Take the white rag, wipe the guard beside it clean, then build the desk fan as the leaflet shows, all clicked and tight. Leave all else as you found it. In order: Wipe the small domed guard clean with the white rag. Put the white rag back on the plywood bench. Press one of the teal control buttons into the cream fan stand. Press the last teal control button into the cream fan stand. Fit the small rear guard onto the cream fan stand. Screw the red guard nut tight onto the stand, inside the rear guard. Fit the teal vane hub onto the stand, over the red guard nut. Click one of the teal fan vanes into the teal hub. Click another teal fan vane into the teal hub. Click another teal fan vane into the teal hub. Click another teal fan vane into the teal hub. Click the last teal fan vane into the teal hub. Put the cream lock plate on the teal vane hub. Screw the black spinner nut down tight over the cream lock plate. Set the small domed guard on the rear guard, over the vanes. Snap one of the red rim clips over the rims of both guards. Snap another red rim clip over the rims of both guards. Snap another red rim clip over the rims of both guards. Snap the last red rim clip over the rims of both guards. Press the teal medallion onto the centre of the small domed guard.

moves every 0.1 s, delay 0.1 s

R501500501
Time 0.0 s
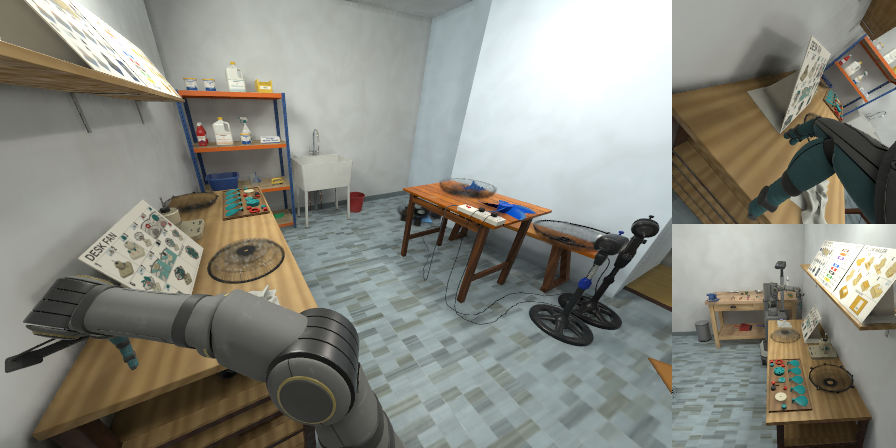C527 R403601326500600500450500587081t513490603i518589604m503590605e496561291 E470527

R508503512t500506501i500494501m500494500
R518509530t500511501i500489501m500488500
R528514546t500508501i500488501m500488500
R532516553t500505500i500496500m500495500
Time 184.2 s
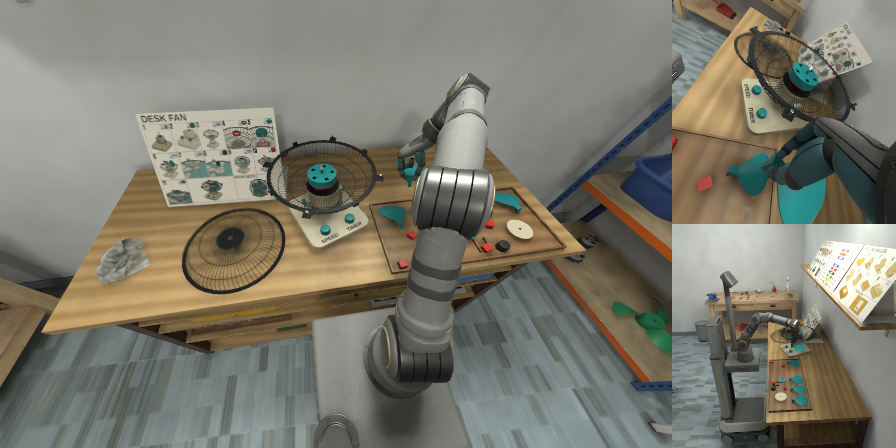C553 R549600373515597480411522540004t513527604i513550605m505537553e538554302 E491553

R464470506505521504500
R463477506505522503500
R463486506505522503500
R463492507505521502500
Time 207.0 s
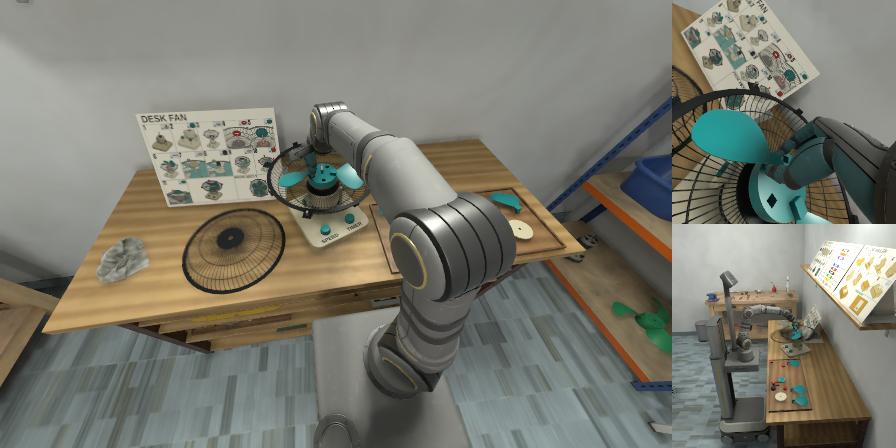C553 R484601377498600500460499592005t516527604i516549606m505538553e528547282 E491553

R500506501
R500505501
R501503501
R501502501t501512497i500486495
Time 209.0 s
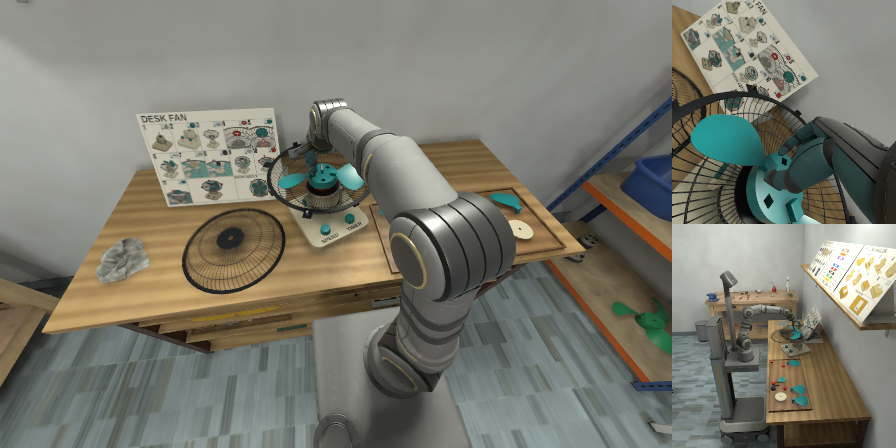C553 R484600377498600500460499592014t513521604i513558605m505536562e527547282 E491553

hold
Rt500503500i500497500
Rt500505500i500495500
Rt499505500i500495500
Rt499504500i500495500
Rt499504500i500495500
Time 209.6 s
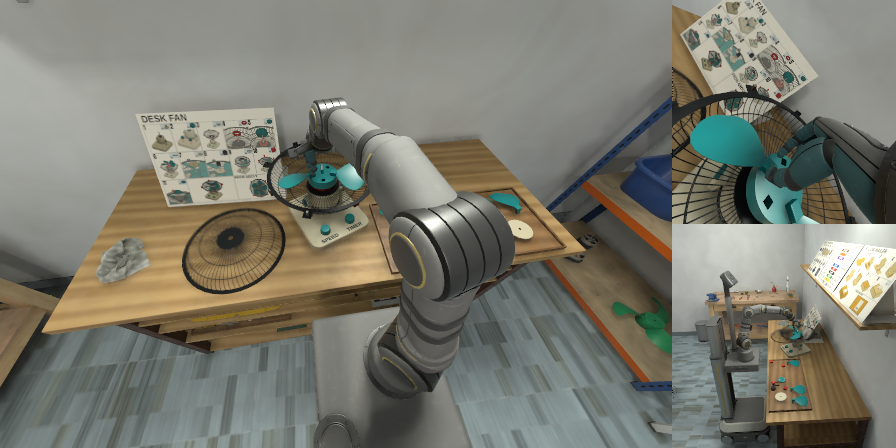C553 R484600377498600500460499592007t513525604i513553605m505536562e527547282 E491553

Rt500504500i500495500
Rt500504500i500495500
Rt500504500i501494500
Rt500504500i501494500
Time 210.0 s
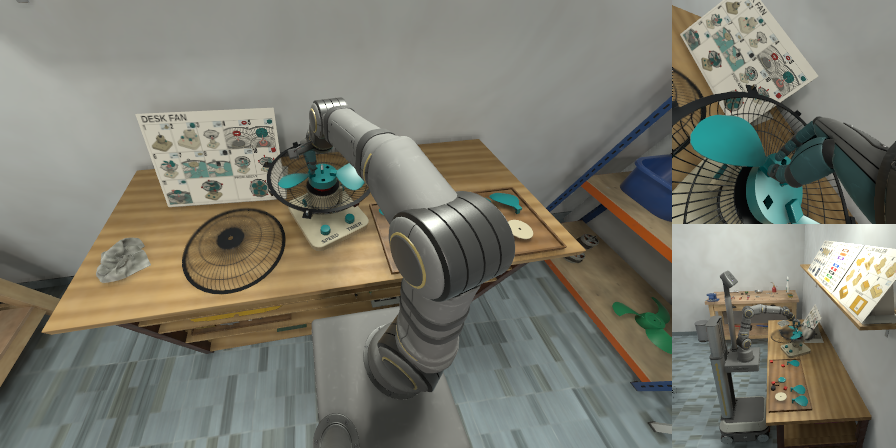C553 R484600377498600500460499592000t513529604i513548606m505536562e527547282 E491553

Rt500505500i501495499
R501500500t500505500
R501502500t500505500
R501505500t500505499i500496499
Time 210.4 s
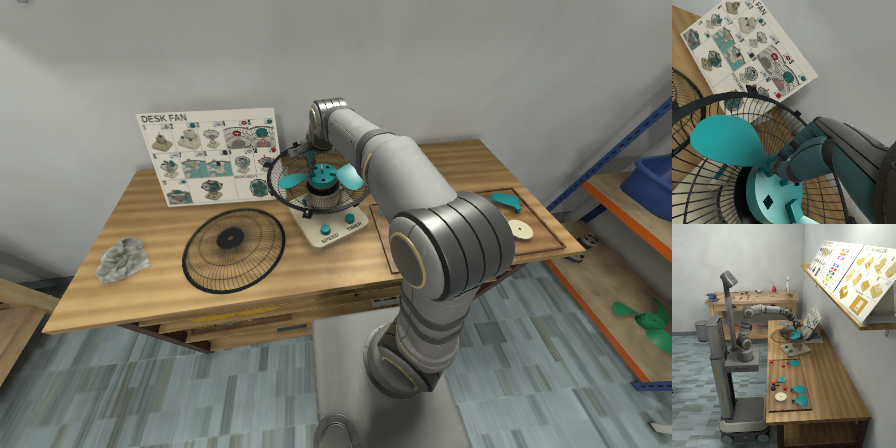C553 R484600377498600500460499592000t513533605i514542605m505536562e528547282 E491553

R501508501t500503499i500499500
R501509501
R501510501t501508497i501494498m500500499
R501512501t501514495i502487495m500500498
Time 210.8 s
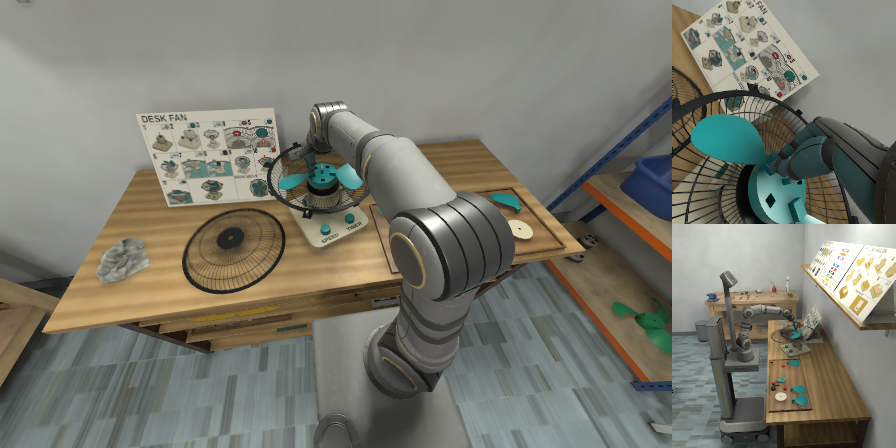C553 R484601378497600501461498592000t513534605i514543605m505536562e527547282 E491553

R501513502499500499500t502518493i503482492m500500497
R501514502
R501514503t502516494i503484493m500500497
R501513503t502515494i502485493
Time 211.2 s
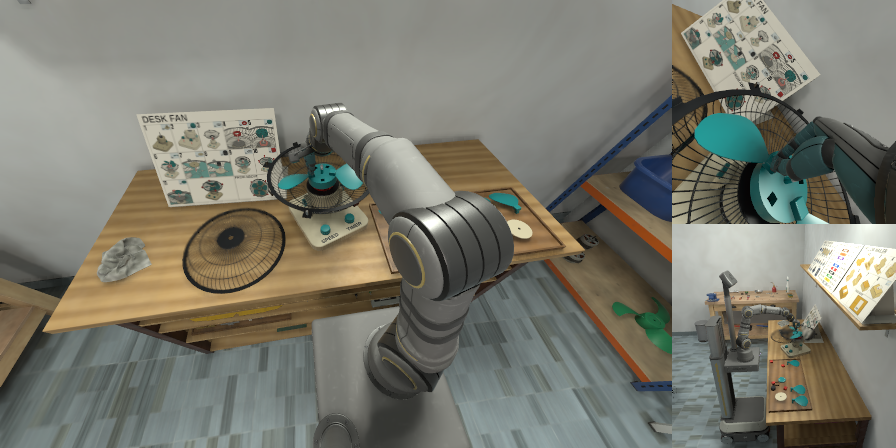C553 R484602378498600501461498592000t512536604i515542605m505536559e527547283 E491553

R501509503m500500497
R501503503t502516494i502484493
R501498502t502517493i502483492m500500497
R501494502
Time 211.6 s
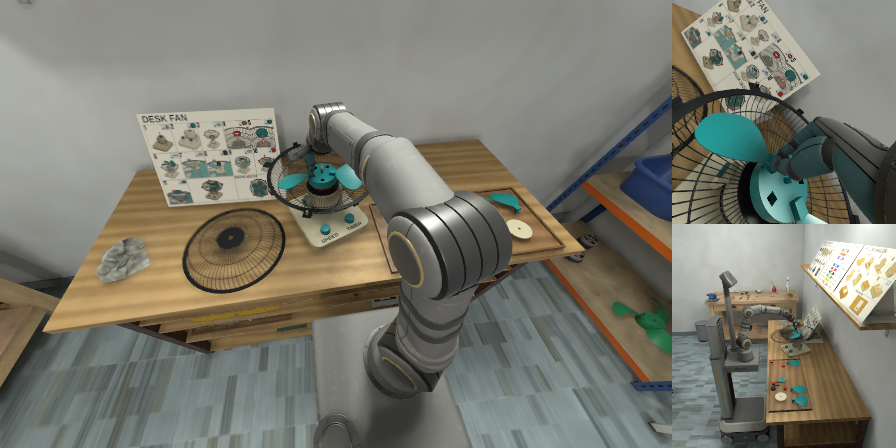C553 R484601377498600500461499592000t513536604i515542605m505536556e527547283 E491553

R502493501t502513495i501487494
Rt503513495m500501499
Rt504516494i502484493m500501499
Rt504516493m500501499
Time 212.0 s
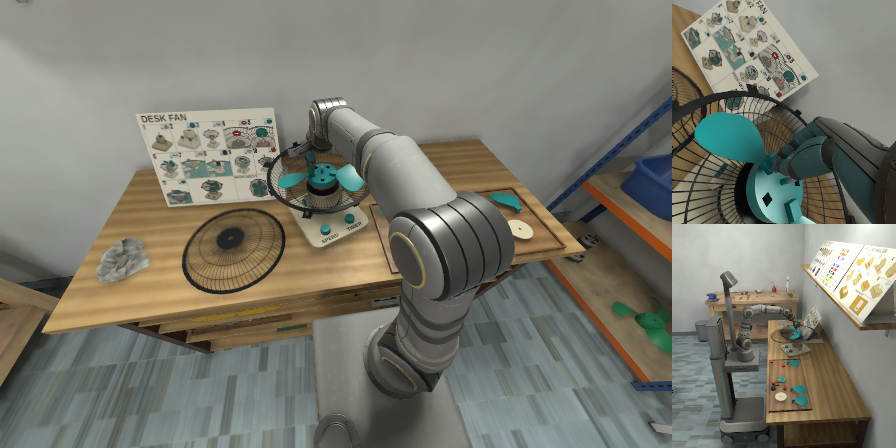C553 R484600377498600500461499592000t511536604i517541605m505537554e527547282 E491553

hold
Rt504503499i500497499m500500501
Rt504501500i499500500m500499503
Rt503500500i500501500m500499505
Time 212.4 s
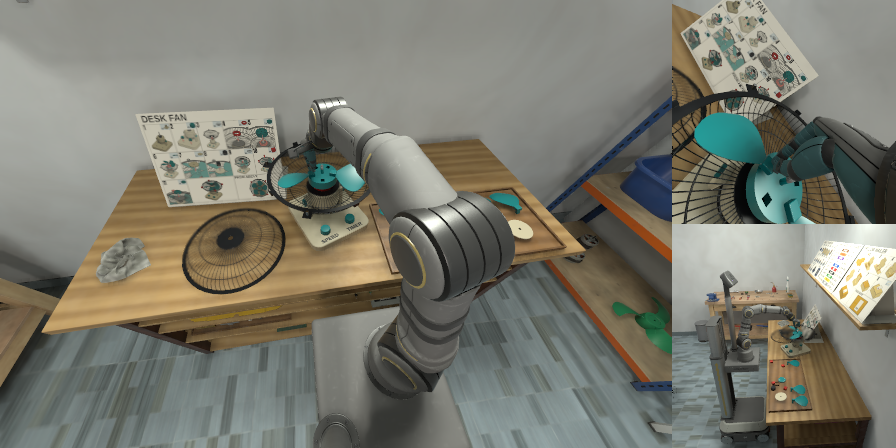C553 R484600377498600500461499592000t510535604i514542605m505537554e527547282 E491553

Rt502504499i501497499m500499505
Rm500500502
Rt502502499i500499500m500500501
Ri500501500m500500501
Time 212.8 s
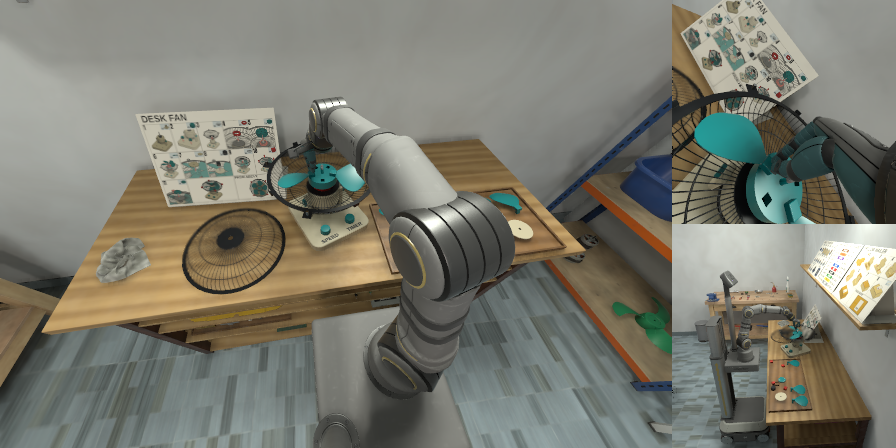C553 R484600377498600500461499592000t510534605i515541605m505536558e527547282 E491553

Rt502503499i500499500m500500502
Rt502505499i501497499m500500501
R505492501501502500500t502503499i501498499
R514477501501505500500t501495500i500505501m500500501
